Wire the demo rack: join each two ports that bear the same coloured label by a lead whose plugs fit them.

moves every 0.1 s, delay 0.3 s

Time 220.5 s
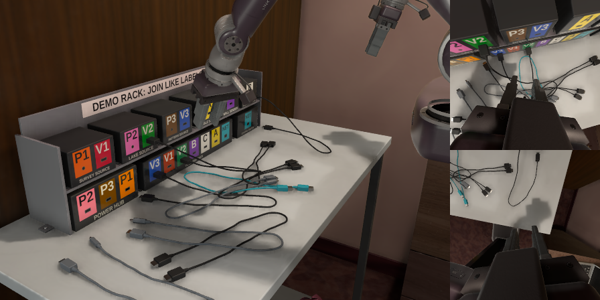C523 R606554561472596505518500598029e646451512 L492583488475591534581501558032e550481447

L554499534501528499500
L554499534500528499500
L553502533500528499500
L550511531501528499500
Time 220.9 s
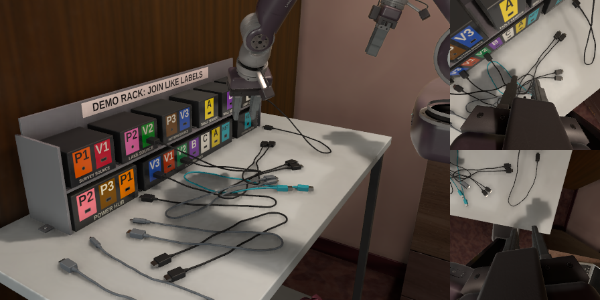C523 R606554561472596505518500598029e646451512 L518583506493591542599501515032e557479453

L546523527501528499500
L536537519501528500500
L524548511501528500500
L515549505501527499500
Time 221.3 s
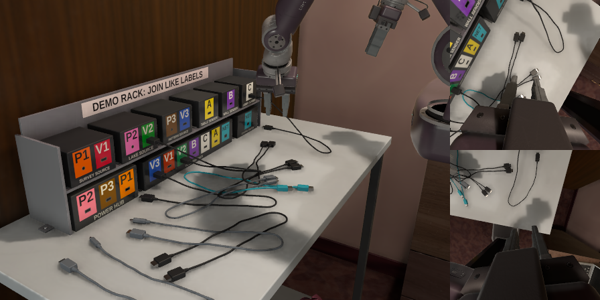C523 R606554561472596505518500598029e646451512 L540587520511591540596500473032e563481462

L509543501501526500500
L505531498501522500500
L504520498501517500500
L503511498500510500500
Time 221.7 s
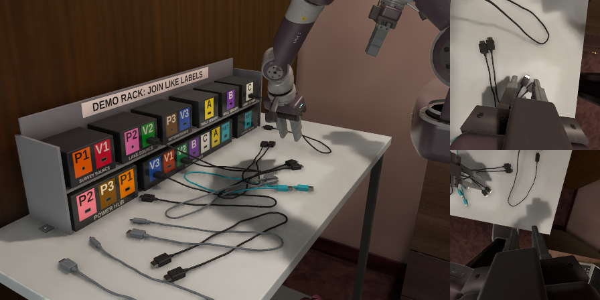C523 R606554561471596505518500598029e646451512 L549607525527591532577499437032e560498473

L501504499
hold
hold
hold
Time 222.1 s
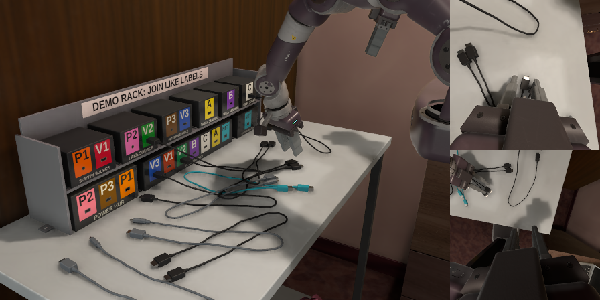C523 R606554561471596505518500598029e646451512 L550615525534591526562499422032e558508476

L507506505501504501508
L512512510501508501500
L509514508500506500500
L503513502
L501510499
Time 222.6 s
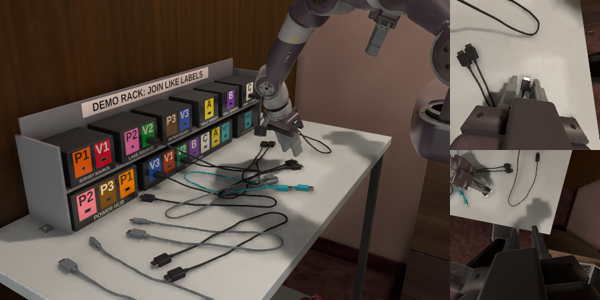C523 R606554561471596505518500598029e646451512 L551616526534591525560500420036e558510477

L500506497
L501503494
L502500491
L499500487
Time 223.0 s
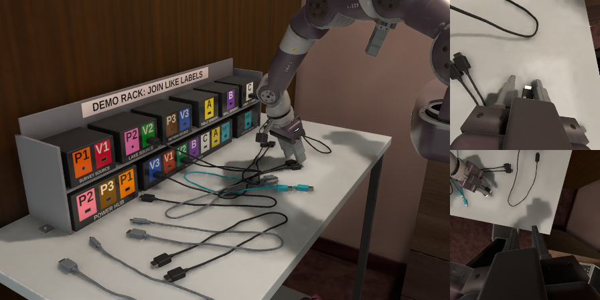C523 R606554561471596505518500598029e646451512 L553622529535591523556500417040e559516480

L495501486
L489502489
L486503493
L489503496500500501460
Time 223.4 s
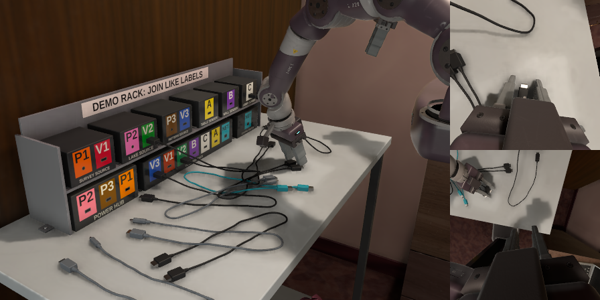C523 R606554561471596505518500598029e646451512 L553623526535591524556500417040e558515479

hold
hold
hold
hold
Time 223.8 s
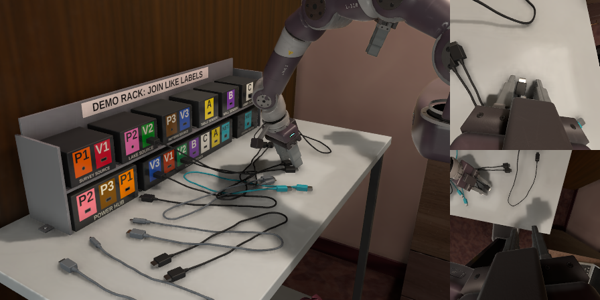C523 R607554561471596505518500598029e646451512 L550623523536590524556500417036e556516477

hold
hold
hold
L507502504
L514502509
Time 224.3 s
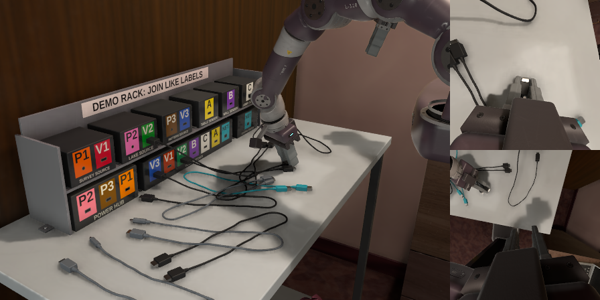C523 R606554561471596505518500598029e646451512 L549623523535591524556500417019e555516477

L512502507
L506502503501500500510
L503502500501500499507
hold
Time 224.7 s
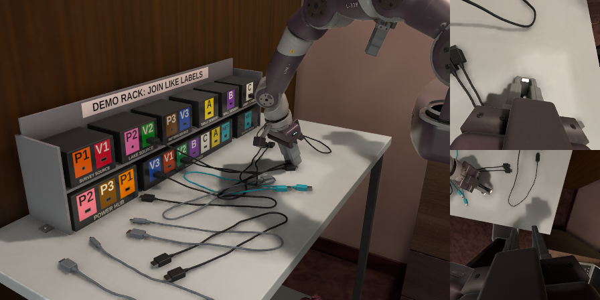C523 R606554561472596505518500598029e646451512 L552623525535591523556500417019e557516478

L502502499
L501502499
L498502497
L494502494500500500474
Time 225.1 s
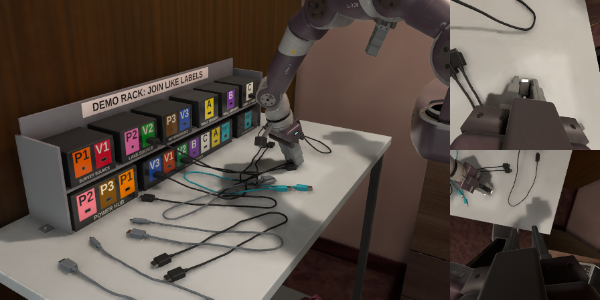C523 R606554561471596505518500598029e646451512 L552623526535591523556500417026e558516479

L494502494
L497503497
hold
L499503498
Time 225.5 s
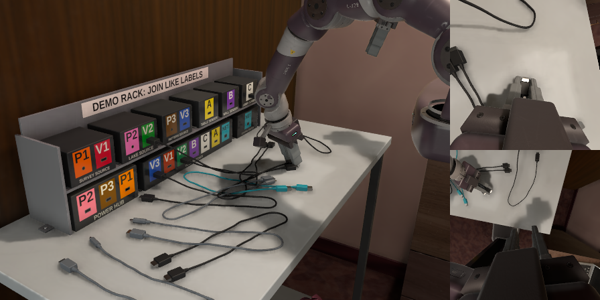C523 R607554561471596505518500598029e646451512 L551623525535591523556500417019e557516478

hold
hold
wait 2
L499502498500500501513
L499501498
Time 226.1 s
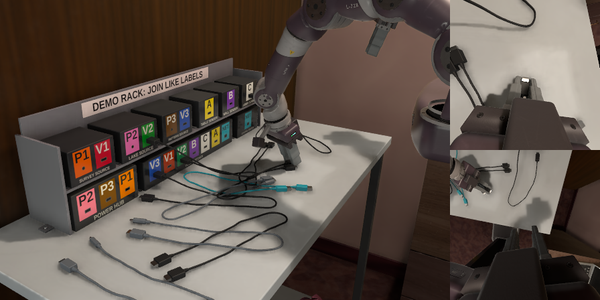C523 R606554561471596505518500598029e646451512 L551623525536590524556500417019e557516478

L499500498
L500498498
L502492499
L504485501
L505482502
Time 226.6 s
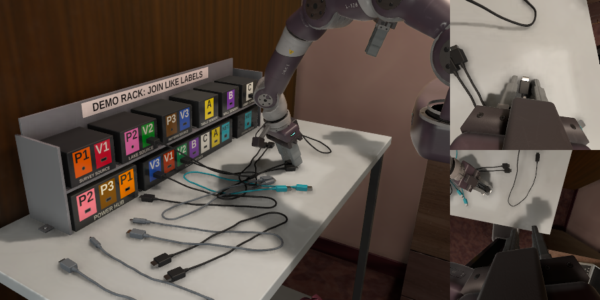C523 R606554561471596505518500598029e646451512 L551623525535591524556500417032e557516478

L505483503
L504490501
hold
hold
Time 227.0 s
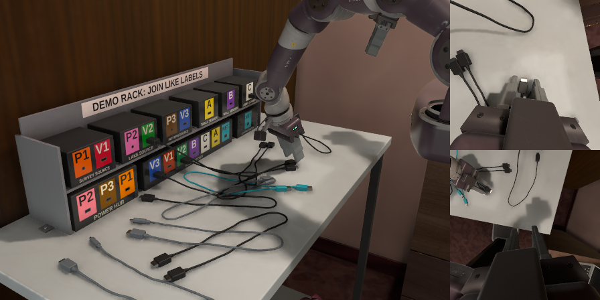C523 R606554561471596505518500598029e646451512 L552618525535591524556500417032e558511477

hold
hold
L499504500500498500494
L498509501500497500500
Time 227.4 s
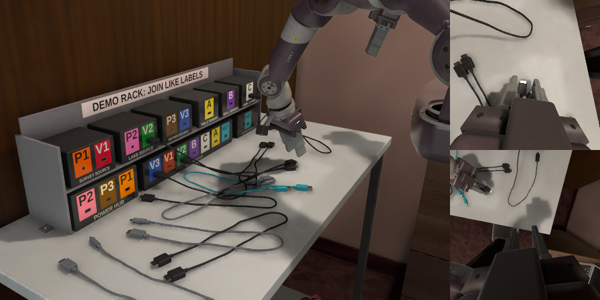C523 R606554561471596505518500598029e646451512 L553616526535591523556500417032e559509477

L499512500
L500513499500499500500
L500510499
L500506499501500500474
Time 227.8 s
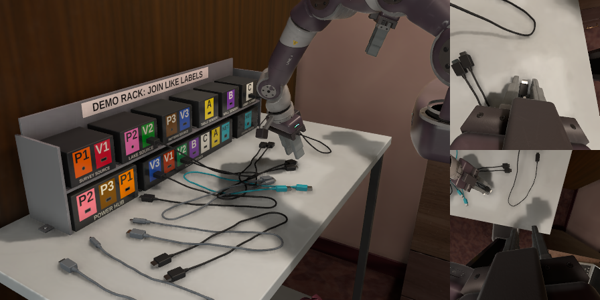C523 R606554561471596505518500598029e646451512 L552619526534591524558500418026e559511478

L501504498
L502504497
hold
L503504498
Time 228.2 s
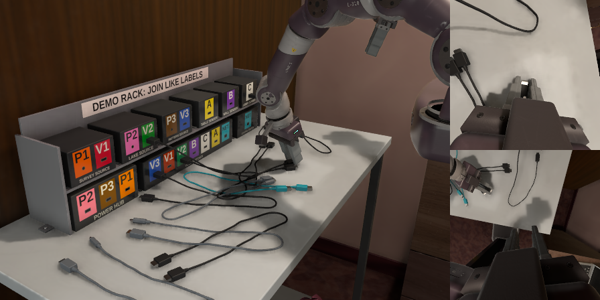C523 R606554561471596505518500598029e646451512 L552622526535590525558500419019e558515478

L506504502
L510504506
L512503510
L512502511500500500510
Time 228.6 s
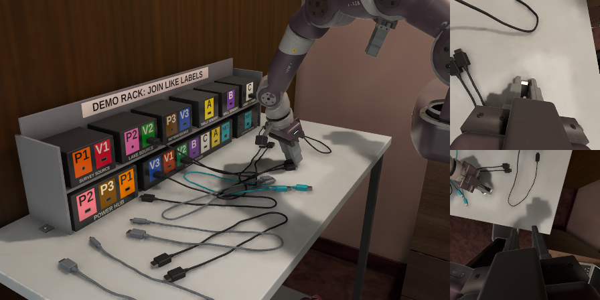C523 R606554561471596505518500598029e646451512 L552622526534591525558501419019e558515478

hold
L503501501
hold
hold
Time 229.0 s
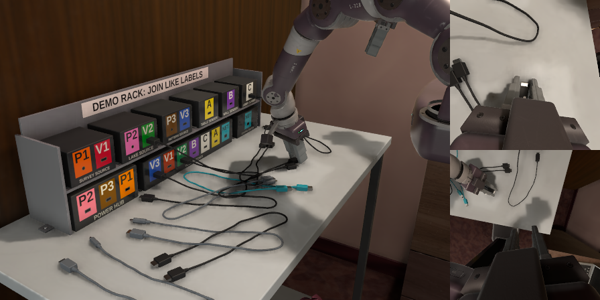C523 R606554561471596505518500598029e646451512 L556623531534591524558500419030e561516481

hold
L500500498
L494500494
L488501490
L490501491
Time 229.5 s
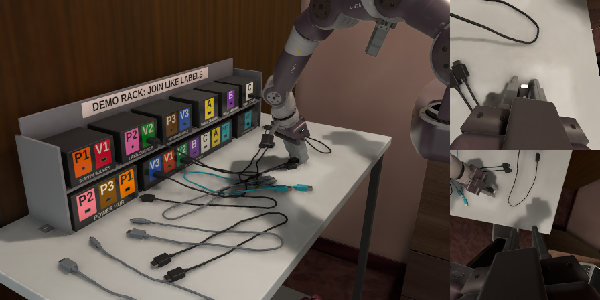C523 R606554561471596505518500598029e646451512 L556623531534591525558500419030e561516481

L496502495500500500500
L499502497500500500471
hold
hold
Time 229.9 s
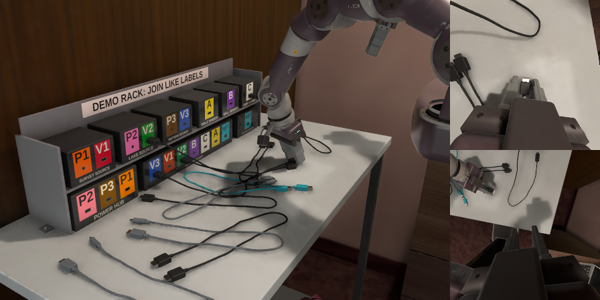C523 R606554561471596505518500598029e646451512 L553623529535590525558500419029e559517479

L499502499500500501500
hold
hold
hold
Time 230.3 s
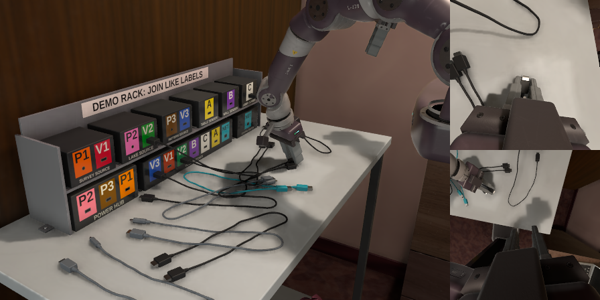C523 R606554561471596505518500598029e646451512 L553623528535590525558500419019e558517479

hold
L506501503
L511501507
L510501505
L505501501500500500510
